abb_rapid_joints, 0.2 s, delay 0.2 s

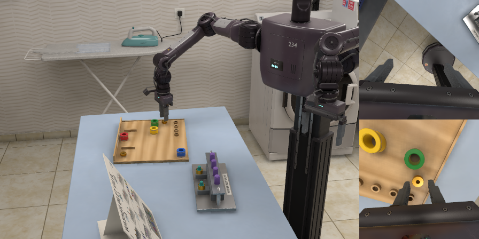R joints 91 103 -123 88 -58 1 -91, 245 -609 905, 0 0 -100, -26 -97 0, 38. L joints -12 130 16 119 -70 34 135, 400 344 1197, 0 0 -100, 0 -100 0, 110. Torso joints 853. Base. Camera 1603 1032 1861, -60 -68 -42, -74 67 -2
T_ROB_R: MoveAbsJ [91.4,103.4,-123.5,87.6,-58.0,0.9,-90.6], vmax, fine, tool0;
T_ROB_R: g_MoveTo 38.4;
T_ROB_L: MoveAbsJ [-11.6,129.6,15.7,118.8,-69.5,33.5,134.8], vmax, fine, tool0;
T_ROB_L: g_MoveTo 110.0;
Set_torso [853.0];
Set_base [0.0,0.0,0.0];

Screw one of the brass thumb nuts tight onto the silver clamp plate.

T_ROB_R: MoveAbsJ [91.4,103.4,-123.4,88.0,-58.0,0.7,-90.3], vmax, fine, tool0;
Set_base [-0.1,0.1,0.0];
